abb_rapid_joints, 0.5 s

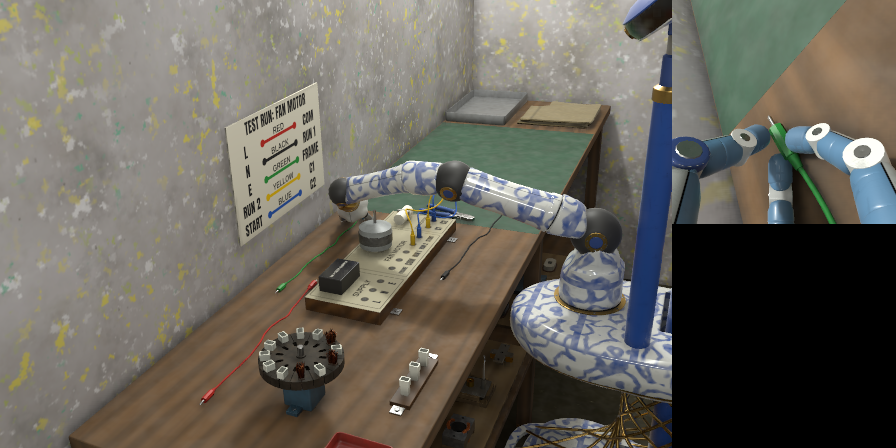R joints -10 67 -24 47 -34 60 -88, 744 -188 13, 20 -77 -61, -17 59 -79, 14, tips 0 -20 147, 12 3 145, -11 3 144. Torso joints 404. Base. Camera -113 1569 866, 43 -81 -41, -89 -45 -6
MoveAbsJ [-9.5,66.8,-23.8,46.8,-34.2,59.9,-87.8], vmax, fine, tool0;
g_MoveTo 13.7;
Set_thumb [0.0,-20.3,146.6];
Set_index [12.3,3.1,144.9];
Set_middle [-11.1,3.1,144.3];
Set_torso [403.8];
Set_base [0.0,0.0,0.0];

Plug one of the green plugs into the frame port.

MoveAbsJ [-9.6,66.8,-23.8,46.9,-34.2,59.8,-87.8], vmax, fine, tool0;
g_MoveTo 0.4;
Set_thumb [0.0,-20.4,146.9];
Set_index [-7.7,-3.0,132.9];
Set_middle [7.5,-2.4,133.5];
Set_base [0.0,0.1,0.0];
